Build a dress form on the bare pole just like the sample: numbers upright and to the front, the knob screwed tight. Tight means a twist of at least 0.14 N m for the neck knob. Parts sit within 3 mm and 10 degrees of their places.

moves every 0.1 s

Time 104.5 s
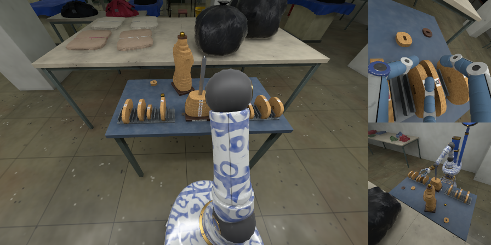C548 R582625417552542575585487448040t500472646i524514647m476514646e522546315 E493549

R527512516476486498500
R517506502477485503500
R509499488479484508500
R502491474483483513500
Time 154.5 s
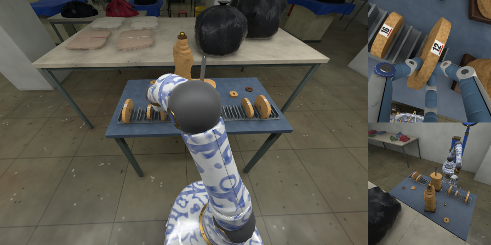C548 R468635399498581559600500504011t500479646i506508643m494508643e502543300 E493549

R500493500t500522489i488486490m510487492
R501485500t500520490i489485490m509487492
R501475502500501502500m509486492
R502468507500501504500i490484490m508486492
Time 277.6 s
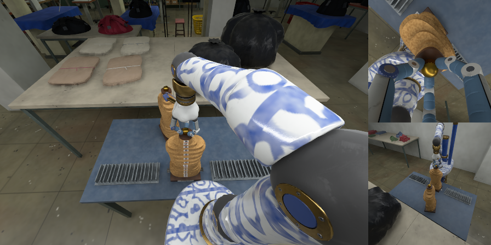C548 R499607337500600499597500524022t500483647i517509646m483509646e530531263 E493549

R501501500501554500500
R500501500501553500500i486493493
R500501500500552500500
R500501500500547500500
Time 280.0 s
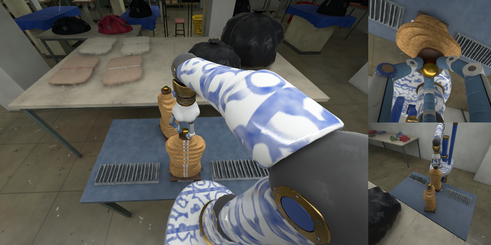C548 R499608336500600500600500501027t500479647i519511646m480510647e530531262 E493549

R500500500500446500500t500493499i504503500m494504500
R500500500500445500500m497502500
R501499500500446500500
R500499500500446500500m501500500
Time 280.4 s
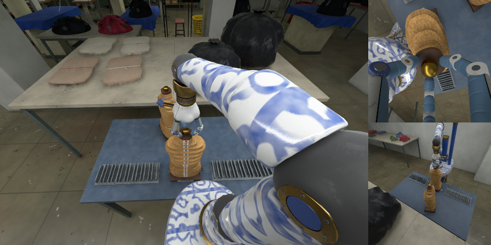C548 R499608336500600500567500574039t500473646i523513646m476513647e531531262 E493549

R500500500500445500500
R500500500500445500500
R500500500500445500500
R500500501500446500500
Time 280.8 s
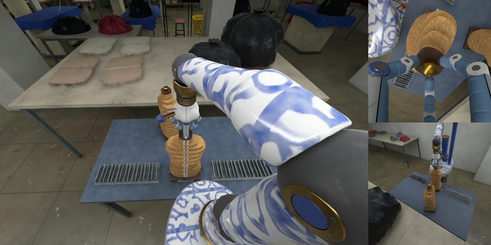C548 R499608336499600500490500600038t500472646i523513646m476514646e532531263 E493549

R500500501500446500500t500501500
R500500500500446500500
R500500500500445500500
R500500500500445500500
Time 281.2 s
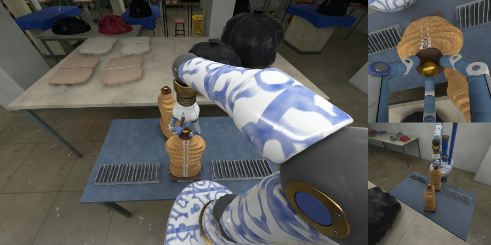C548 R499608337499600500420499560038t500473646i523513646m476514646e533531263 E493549

R500500500500446500500
R500499500501446500500
R500499500501445500500
R500500500500445499500
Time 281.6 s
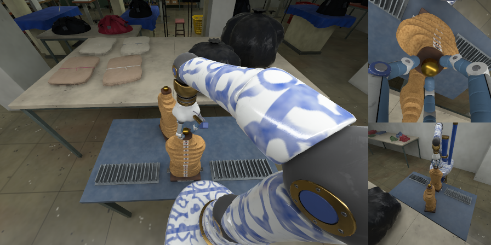C548 R499607337499600500402499481038t500473646i523513646m476514646e534531264 E493549

R500500500500445499500
R500500500500446500500
R501500500500446500500
R500500500500445500500
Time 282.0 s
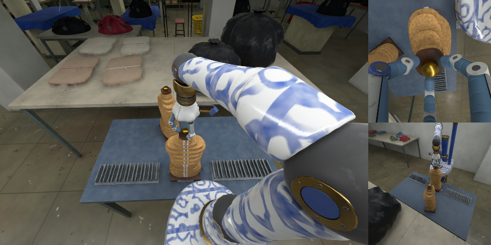C548 R499608337500600499447499415038t500473646i523513646m476514646e534531265 E493549

R500500500500448500500t500502500i499499500m502499500
R500500500500460500500t500504500i497498500m504498500
R500499500500475500500t500504500m504498500
R500499500501488500500t500504500i497498500m504498500
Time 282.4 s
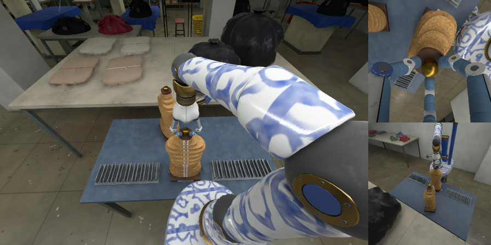C548 R499608337500600499505499400032t500477646i521512646m479512647e535531265 E493549

Rt500504500i497498500m504497500
Rt500504500i497498500m504497500
Rt500504500i497498500m502499500
R501500500500503500500t500502500i496498500m500500499
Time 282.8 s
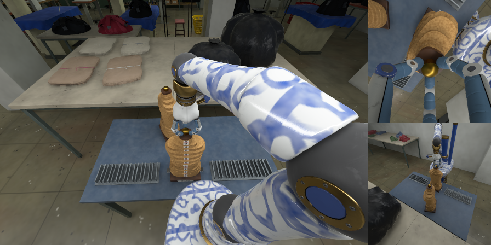C548 R499607336500600500509500400025t500481647i518510646m482510647e535531265 E493549

R501500500500516500500t500505498i493496497m509495496
R500500500500532500500t500511494i486492492m517490491
R500500500500543500500t500512494m517489491
R500500500500548500500t500513494i484492491m517488490
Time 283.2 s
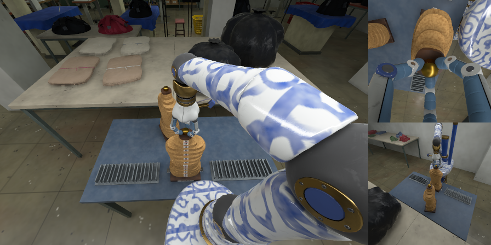C548 R499608336500600500467500406022t500482646i517509646m484511646e535531264 E493549

R500500500500551501500t500514493i482492490m519487489
R500499500500551501500t500516492i480491489m520486487
R500499500500551500500
R500499500500551500500
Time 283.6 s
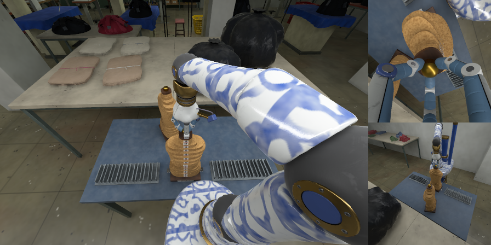C548 R499608336500600500410500456021t500482646i516509646m484510646e534531264 E493549

R500499500500550500500
R500499500500550500500
R500499500500551500500
R500499500500551501500
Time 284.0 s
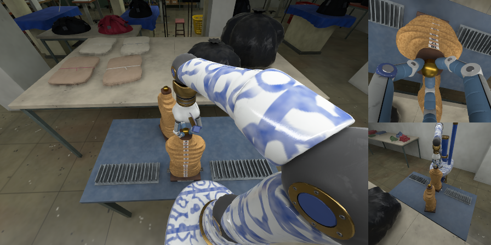C548 R499608336500600500405500531021t500482646i516509646m484510646e533531263 E493549

R500499501500551501500
R500499501500551500500
R500499501500550500500m519485488
R500499500500550500500
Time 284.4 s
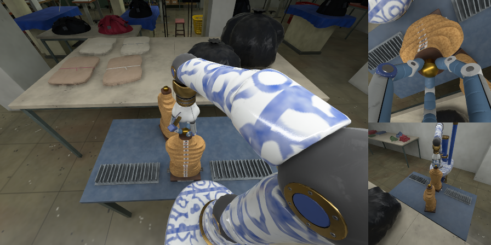C548 R499608336500600500453500588021t500482646i516509646m484510646e532531263 E493549

R500499500500551500500
R500499501500551500500
R500499501501551500500
R500499500501551500500
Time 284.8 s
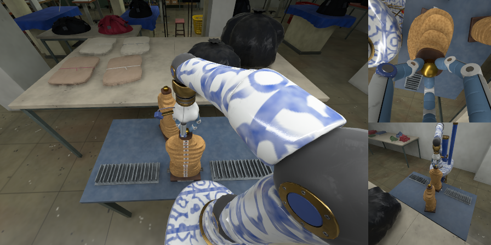C548 R499608336501600500528500596021t500482646i516509646m483509646e531531263 E493549

R501499500501551501500
R501499500500550501500
R500499500500551500500
R500499500500551500500
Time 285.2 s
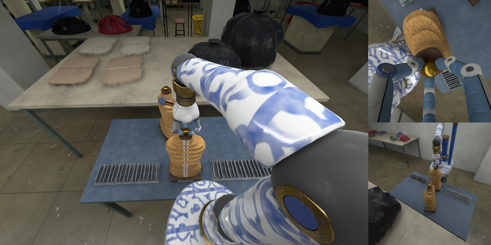C548 R499608336500600500587500549021t500482646i516509646m483509646e530531262 E493549

R500499500500551500500
R500499500500550500500
R500499500501550500500
R500499500501550500500
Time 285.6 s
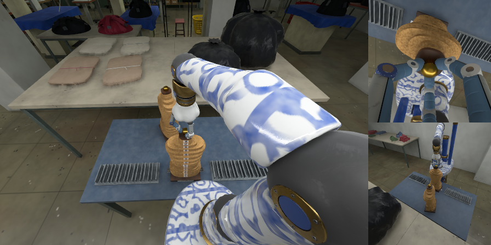C548 R499608336500600500597500474021t500482646i516509646m483509646e529531262 E493549

R500499500500546500500
R500499500500539500500
R500499500500523500500
R500499500500508500500
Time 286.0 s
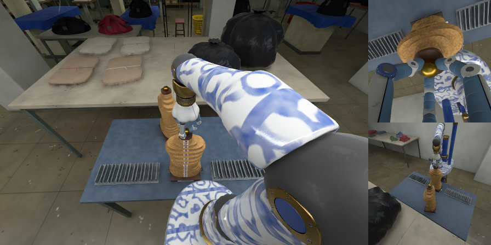C548 R499608336500600499569500427021t500482646i516509646m483509646e528531262 E493549

Rt500511495i488493494m514490492
hold
R500499500500499500500t500508496i491495495m511492494
R500499500500495500500t500503499i496498499m504497499
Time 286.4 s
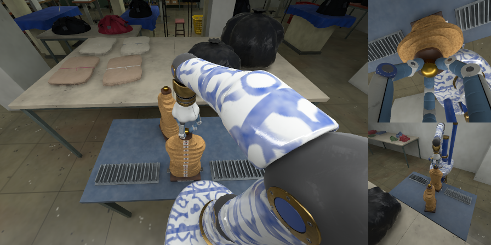C548 R499608336500600499569499428022t500482646i516510646m483509646e528531262 E493549

R500499500500488500500t500499500i500500499m499500500
R500499500500471500500i501500500m499501500
R500500500500455500500t500499499i501500499m499501499
R500500500500447500500t500498500i502500500m499502500
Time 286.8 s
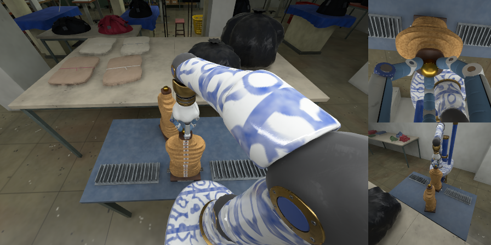C548 R499608336500600500596500470026t500479646i517511646m481510646e529531262 E493549

R500500500500445501500t500495500i505502500m496503500
R500500500500445501500t500494500m496503500
R500500500500446500500
R500499500500446500500t500498500i502501500
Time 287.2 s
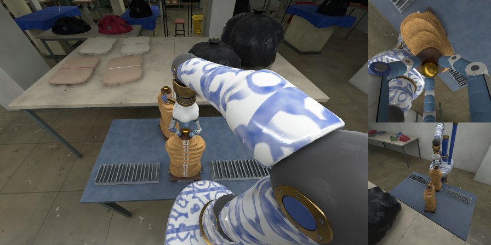C548 R499608336500600500586500551036t500473646i522513646m477513646e530531262 E493549

R501499500500445500500
R501500500500445500500
R500500500500446500500
R500500500499446500500
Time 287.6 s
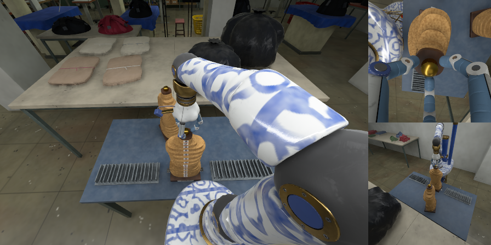C548 R499608336500600500520500598037t500473646i523513646m477513646e531531263 E493549

R500500500499446500500
R500500500500446500500
R500499500500445501500
R500499500500445500500
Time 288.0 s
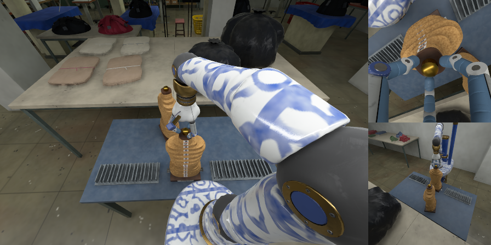C548 R499607336499600499441500581037t500473646i523513646m477513646e532531263 E493549

R500500501500446500500
R500500500500446500500
R500500500500445500500
R500500500500445500500
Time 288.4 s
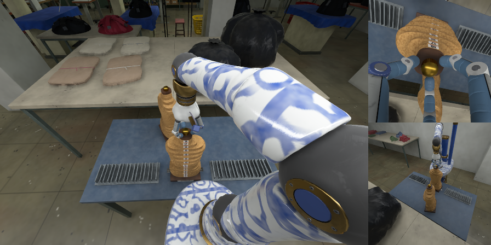C548 R499608336500600499401500511037t500473646i523513646m477513646e533531264 E493549

R500500500500446500500
R500500500500446500500
R500499500500446500500
R500499500500445500500
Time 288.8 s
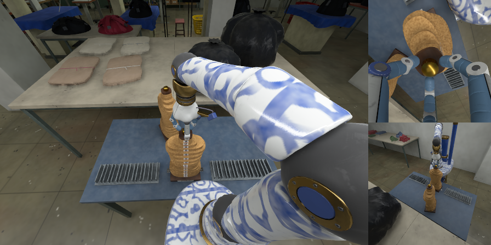C548 R499607337500600499424500434037t500473646i523513646m477513646e533531264 E493549

R500500500500445500500
R500500500500446500500
R500500500500449500500t500502500i499499500m502499500
R501500500500461500500t500504500i497498500m504498500
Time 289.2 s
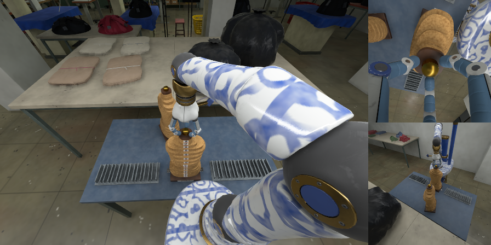C548 R499608337500600499493499400036t500474646i522513646m478513646e534531265 E493549

R501500500500475500500m504498500
R500500500500487500500t500504500i497498500m504498500
Rt500504500i497498500m504498500
Rt500504500i497498500m504498500
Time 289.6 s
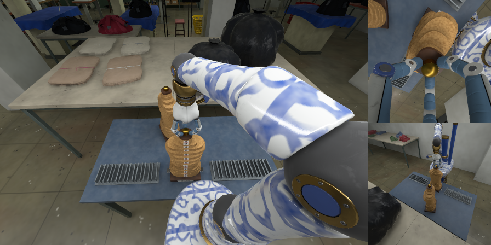C548 R499608336501600499510499400026t500480646i519510646m482511647e534531265 E493549

Rt500504500i497498500m502499500
Rt500504500i500501500m500500499
R500500500500503500500t500503499i495498498m506496497
R500500500500517500500t500509495i487493493m515491492
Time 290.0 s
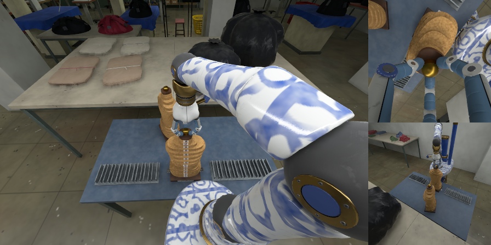C548 R499608336501600499505499400024t500482647i518510646m483511646e534531265 E493549

R500500500500532500500t500515492i479488488m522487487
R500499500501543500500t500515492m521487487
R501499500501549500500m520487488
R501499500500551500500
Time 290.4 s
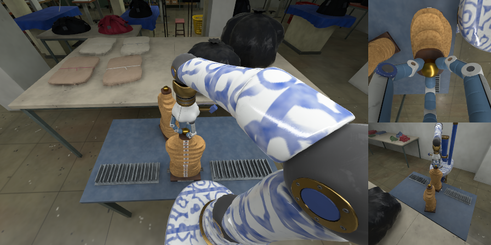C548 R499608336500600500442500419021t500482646i517509645m485510646e534531264 E493549

R500499500500551500500
R500499500501551500500
R500499500501551500500
R500499500500551500500
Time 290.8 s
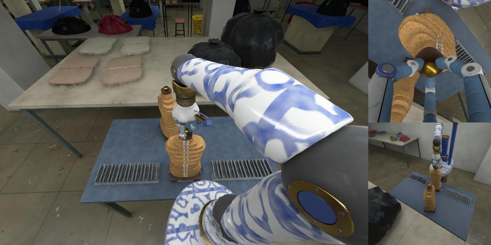C548 R499608336501600500402501483021t500482646i517509645m485510646e533531264 E493549

R500499500500551500500t500515492i480490489m518486488
R500499500500551500500
R500498500500551500500
R500498500500550500500
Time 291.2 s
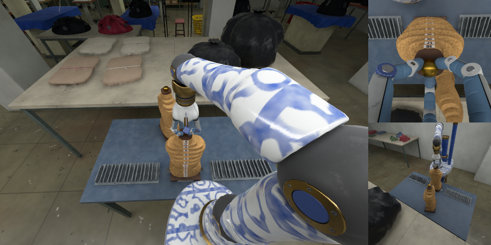C548 R499608336501600499417501556021t500482646i517509645m484509646e532531264 E493549

R500499500501551500500
R500499500501551500500
R500498500500551500500
R500498500500551500500
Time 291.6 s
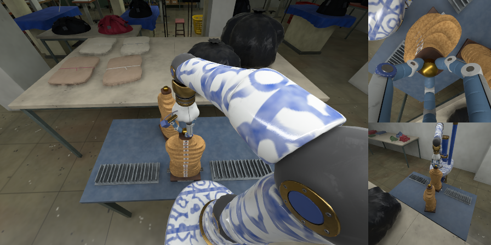C548 R499608336501600499481501598021t500481646i516509645m484509646e531531263 E493549

R500499500500551500500
R500498500501550500500
R500498500501551500500
R500498500500551500500
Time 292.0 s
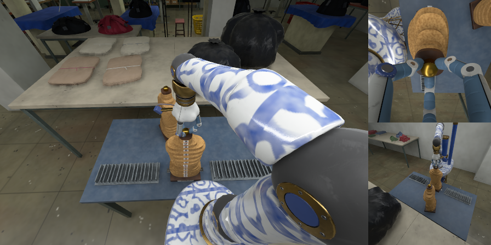C548 R499608336501600499555500584021t500482646i516509645m484509646e530531263 E493549

R500498500500551500500
R500498500501551500500
R500498500501550500500
R500498500500550500500
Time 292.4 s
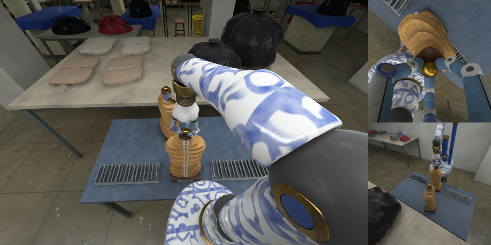C548 R499608336500600499598500522021t500482646i516509645m484509646e530531263 E493549

R500498500500551500500
R500498500500551499500
R500498500501550499500t500516492i482489490m519487489
R500498500501546500500
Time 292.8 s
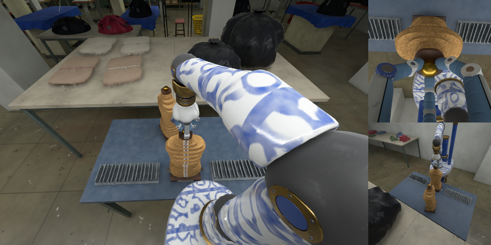C548 R499608336501600499586499449021t500482646i516509646m484509646e529531262 E493549

R500498500501539500500
R500499501500523500500
R500499500500508500500
hold
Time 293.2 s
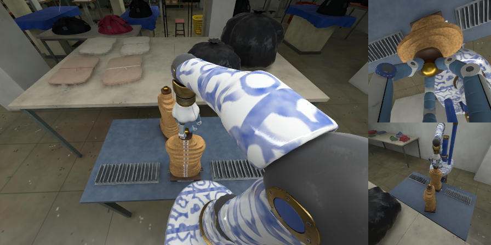C548 R499608336500600499567499426021t500482646i516509646m484509646e528531262 E493549

hold
R500498501500495500500t500513494i486491492m514489492
R500498501500488500500t500504498i495497498m505496498
R500498500500471500500t500499500i501500500m500501500
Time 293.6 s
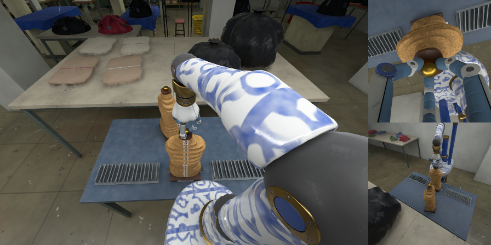C548 R499608336501600499577499437023t500481646i516510646m483509647e528531262 E493549

R500498500500454500500t500499500m500501500
R500499500500447501500t500499500i502500500m499501500
R500500500499446501500t500498499i502500499m499501499
R500500500499445500500t500495500i505502500m495503499
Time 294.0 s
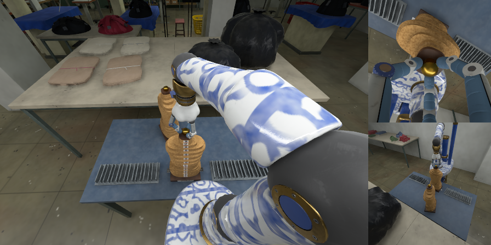C548 R499608336500600499599500511028t500478646i519510646m481510647e529531262 E493549

R500500500500445500500t500494500i504503500m495504499
R500500500500445500500t500496501m496503500
R501499500500445500500i502502500
R500500500500445500500
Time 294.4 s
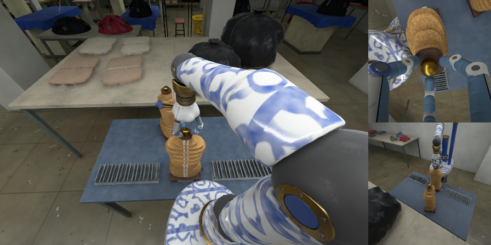C548 R499607336500600500558500581038t500473647i523513646m477514646e530531263 E493549

R500500500499446500500
R500500500499446500500
R500500500499446501500
R500499500500446501500
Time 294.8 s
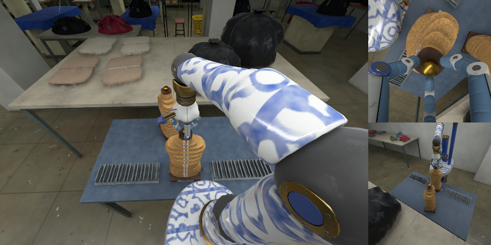C548 R499608336500600499480501598038t500473647i523514646m477514646e531531263 E493549

R500499500500445500500
R500500500500445500500
R500500500500446500500
R501500500500446500500
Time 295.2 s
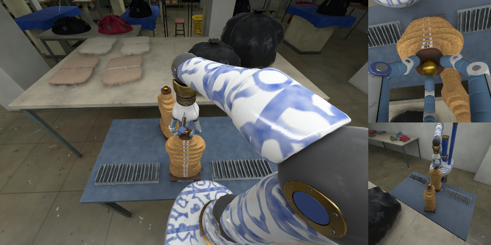C548 R499607336500600500414500551038t500473647i523514646m477514646e532531263 E493549

R500500500500445500500
R500500500500445500500
R500499500500445500500
R500499500500446500500
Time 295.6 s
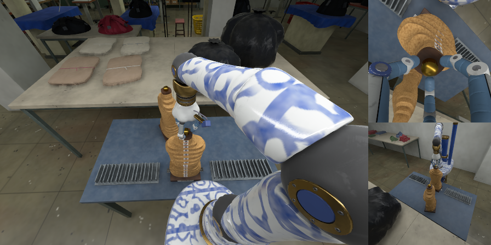C548 R499607336500600500404500471038t500473647i523514646m477514646e533531264 E493549

R500500500500446500500
R500500500500445500500
R500500500500445500500
R500500500500446500500
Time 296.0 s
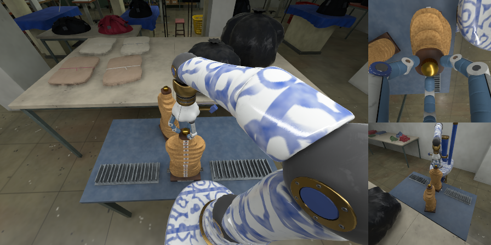C548 R499608336500600499457499409038t500473647i523514646m477514646e534531264 E493549

R500500500500448500500t500503500i499499500m502499500
R501500500500460500500t500505500i497498500m504498500
R500499500500475500500t500505500
R500499500500488500500t500505500i497498500m504498500
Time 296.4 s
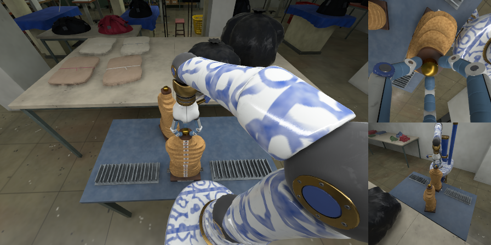C548 R498607336500600499508499400030t500478647i521512646m480512646e534531265 E493549

Rt500505500i497498500m504498500
Rt500505500i497498500m504498500
Rt500500499i497498500m504497500
R500500500500503500500t500499499i496498500m499500500
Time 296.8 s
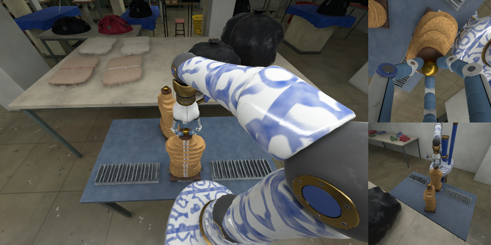C548 R499607336500600499509499400025t500480647i518510646m482511647e535531265 E493549

R500500500500517500500t500503499i499500500m501499499
R500500500500532500500t500511496i492496496m509494495
R500500500500543500500t500516494i485492492m517490491
R500500500500548500500t500519491i479488487m522487487
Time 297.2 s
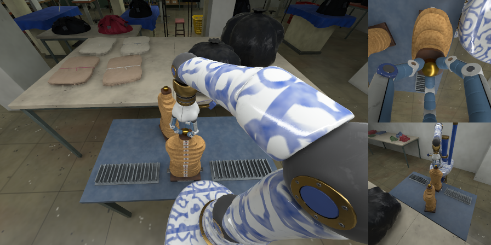C548 R499608337500600499458499409022t500483646i517510646m484510646e534531264 E493549

R501499499500550500500m520488488
R500499499500551500500
R500499499500551500500
R500499499500551500500
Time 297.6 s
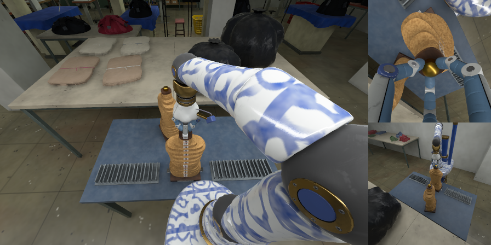C548 R499608337500600500407500464021t500483646i517510646m484510646e533531264 E493549

R499499499500551500500
R499499499500551500500
R499499500500551500500
R499499500500551500500
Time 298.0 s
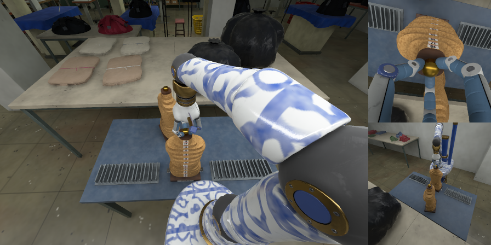C548 R499608336501600500408501539021t500483646i517509646m485510646e532531264 E493549

R499499500500551501500
R499498500500551501500
R499498500500551500500
R499499501500551500500
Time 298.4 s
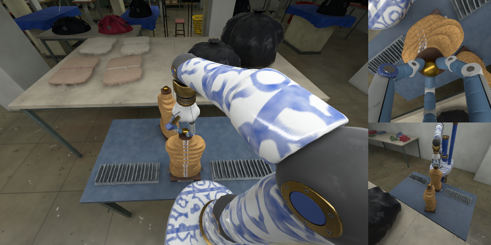C548 R499608336500600499462501593021t500483646i517509646m484510646e532531263 E493549

R499499501501551500500
R499498501501550500500
R499498501501551500500
R499498502501551500500
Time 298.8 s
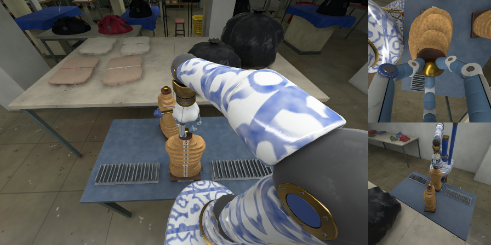C548 R499608336501600499538501593021t500483646i517509646m484509646e531531263 E493549

R500498502501551500500
R500498502501551500500
R500498501501551500500
R501498502501551500500
